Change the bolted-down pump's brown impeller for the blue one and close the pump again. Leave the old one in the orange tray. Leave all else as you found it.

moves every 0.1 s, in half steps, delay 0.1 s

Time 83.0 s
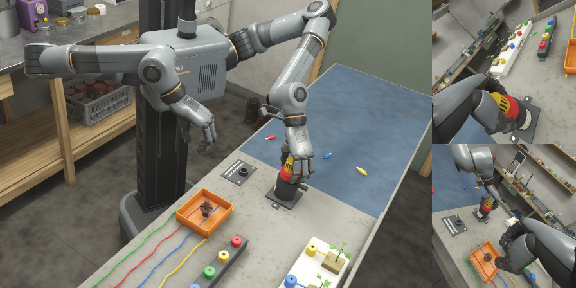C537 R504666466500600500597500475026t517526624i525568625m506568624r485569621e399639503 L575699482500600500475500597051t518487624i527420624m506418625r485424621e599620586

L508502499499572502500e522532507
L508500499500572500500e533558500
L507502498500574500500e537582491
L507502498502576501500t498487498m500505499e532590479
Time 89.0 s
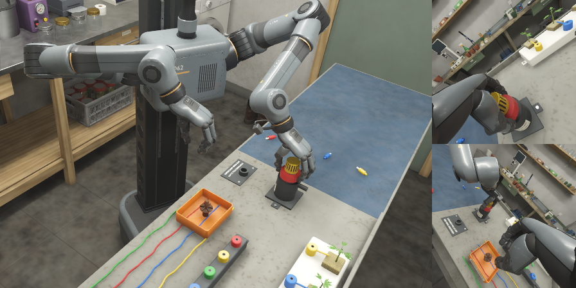C537 R504666465500600500597500475026t517526624i525568625m506568624r485569621e399638503 L575699481500600500419500558052t517488624i527420625m506418625r485424621e588617572

L505500504499608502500e552522572
L506500502499604502500
L506500502500594500500
L507500501499580502500
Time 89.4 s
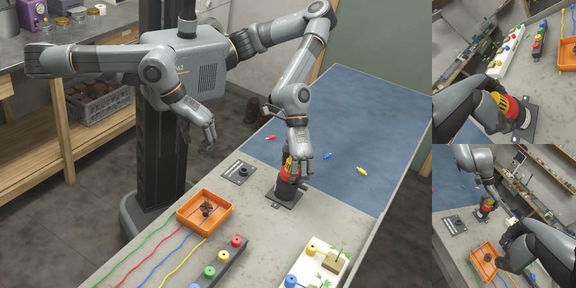C537 R504666465500600500597500475026t517526624i525568625m506568624r485569621e399638503 L575699482500600501484499599052t517487624i527419624m506418625r485424621e599620586

L507500498499572502500e524534509
L507500498500572500500e534562499
L507500498500576500500e537582491
L507500498499578502500e532592479
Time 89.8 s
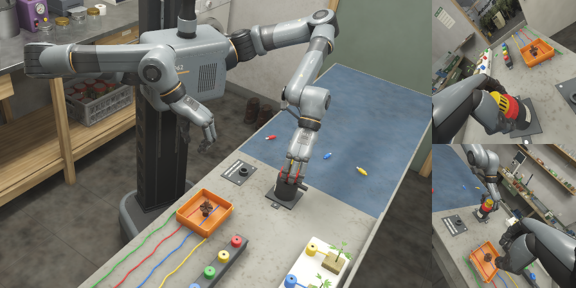C537 R504666466500600500597500475026t517526624i525568625m506568624r485569621e399638503 L575699483501600501538499592052t518487624i527419624m506418625r485424621e604628589

L505500497499588502500e518590461
L505502497502598501500
L505502497502606501500t498487498
L502502497500612503500e459540406
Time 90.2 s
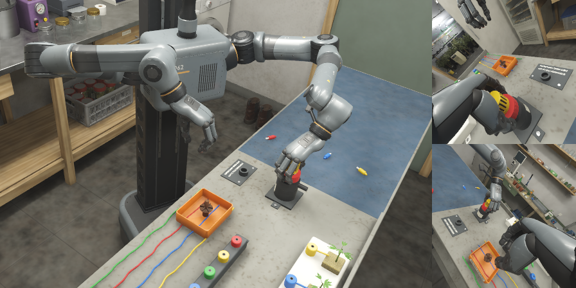C537 R504666466500600500597500475026t517526624i525568625m506568624r485569621e400638503 L576699483501600500588499548052t518487624i527419624m506418625r485424621e608646581

L502502497500612503500
L500500497502610501500e429516403
L498500499500578500500
L497500498501534498500
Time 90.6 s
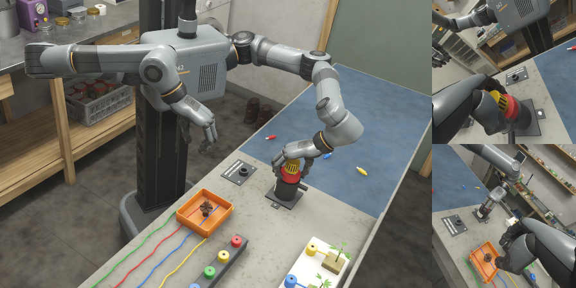C537 R504666465500600500597500475026t517526624i525568625m506568624r485569621e400638503 L576699483500600500596500471052t517487624i527419624m506417625r485424621e598652561

hold
hold
L497500500502498501500t498489499i500507500
L497500500500496500500t499495500i500503500m500502500e503492502
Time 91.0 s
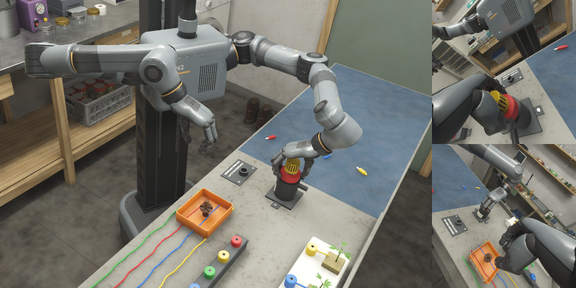C537 R504666466500600500597500475026t517526624i525568625m506568624r485569621e400638503 L577699483500600500593500464052t517487623i527419624m506417625r485424621e594652557

L497500500500490500500t501500500i500499500m500499500
L498500499500478500500t501501500r500499500
L498500499500442500500t501501500i500498500m500498500r500498500
L501500498500408500500t500501500i500498500m500497500r500497500e556482580
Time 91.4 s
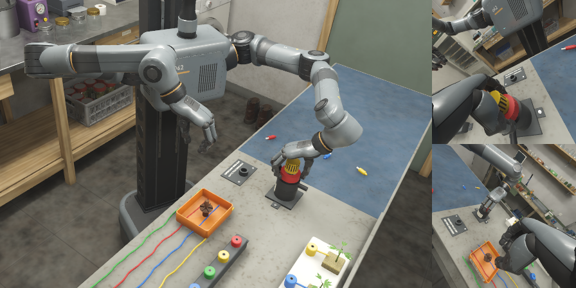C537 R504666465500600500597500475026t517526624i525568625m506568624r485569621e399638503 L576699482501600500597499477055t517490624i527418625m506417625r485424621e596651559

L503500502499390502500t500503500i500496500m500496500r500495500
L502498504499388502500t500504500i500495500r499490500e546464600
L500498503500392503500i500497500m500499500
R500500500 L500498500499398502500e511442570
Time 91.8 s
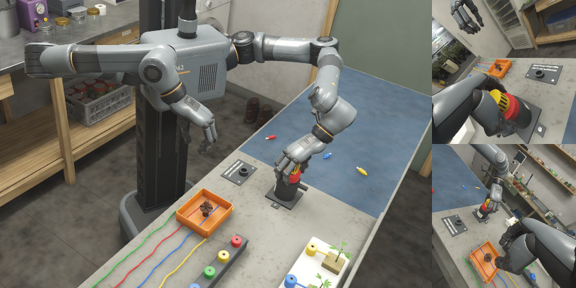C537 R504666466500600500597500475026t517526624i525568625m506568624r485569621e399638503 L576699483501600500585499553063t517493624i527413625m506413625r484416621e607646577

R498500499 L497500498499410502500e490422548
L496498499499422502500e470408528
L500498500500428500500e465416515
L502498501498430499500
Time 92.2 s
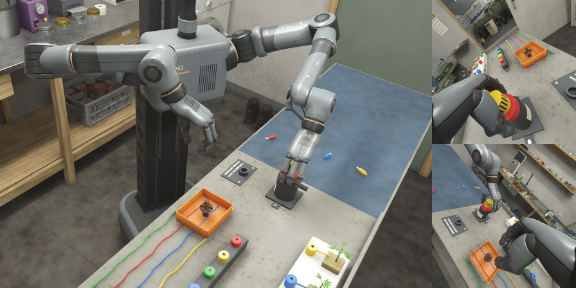C537 R504666466500600500597500475026t517526624i525568625m506568624r485569621e399639503 L576699482500600501542499591064t517494624i527413625m506413625r484413621e605631588

L499500502498430499500e468448498
L499502502500430500500
L500500500500424500500e476476479
L500500497500408500500
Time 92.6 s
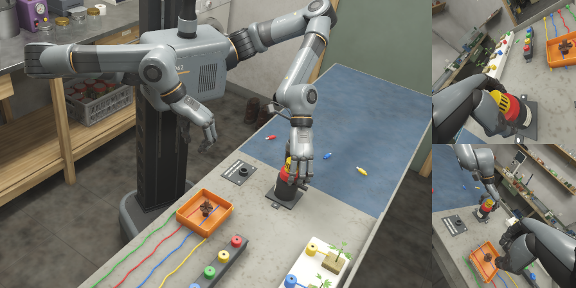C537 R504666466500600500597500475026t517526624i525568625m506568624r485569621e399638503 L576700482500600501484499599064t517494624i527413625m506413625r484413621e599619588

L500498497500394500500e455476441
L498500496500388500500
L498498496500386497500e432486418
L498500499501386498500
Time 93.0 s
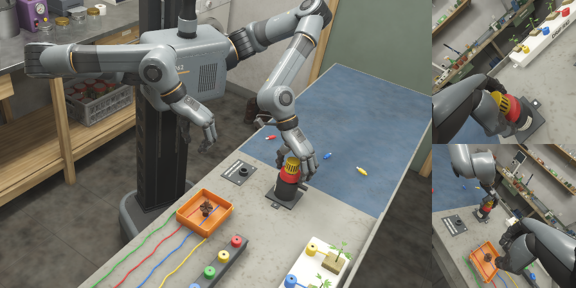C537 R504666466500600500597500475026t517526624i525568625m506568624r485569621e399638503 L576699482499600500419500559064t517494624i527413625m506413625r484413621e590615577

L498500499500386500500e429508418
L497502500500386500500
L496500499502388501500
L496502499502390501500e450546435
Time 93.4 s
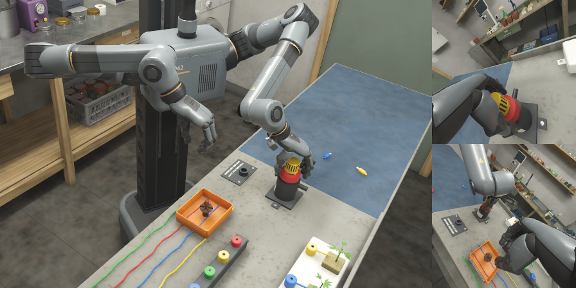C537 R504666466500600500597500475026t517526624i525568625m506568624r485569621e399638503 L576699482501600499402500479064t517494624i527413625m506413625r484413621e577616560

L496502499502408501500
L496502502502450501500
hold
hold
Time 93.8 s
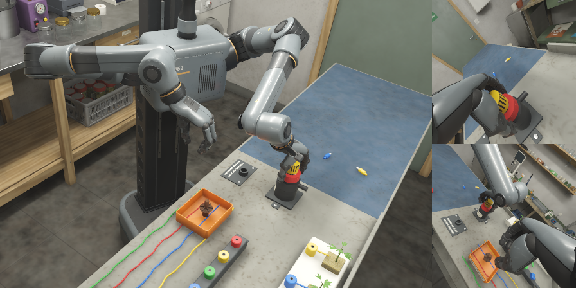C537 R504666465500600500597500475026t517526624i525568625m506568624r485569621e399639503 L576699481501600500426500432064t517494624i527413625m506413625r484413621e569624550

L499500502502500501500
hold
hold
L500500500500502500500t500495500i500505500m500505500r500504500
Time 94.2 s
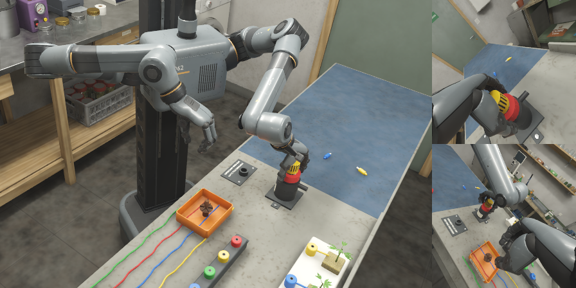C537 R504666465500600500597500475026t517526624i525568625m506568624r485569621e399639503 L576699482500600500426500432064t517494624i527413625m506413625r484413621e569625549

L502500501500504500500t500489500i499510500m500510500r501509500
L502500501500510500500t500496500i500502500m500501500r501506500
L500500500500522500500t500490499i500504500m500502499r500504500
L498500499499556502500t501480497i499509499m500504498
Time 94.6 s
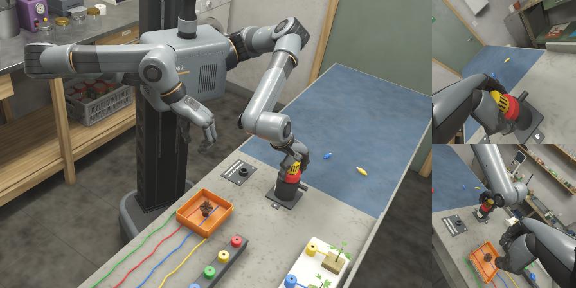C537 R504666466500600500597500475026t517526624i525568625m506568624r485569621e400639503 L576699482500600500423500437054t517488624i527418625m506417625r484420621e570624550

L500500500499590502500t502473495i499515498m500508498e533456549
L502498501500606500500
L502498501500610500500t503472494i499518497m500513498r500504500
L503498500499610502500r500505500e562476577
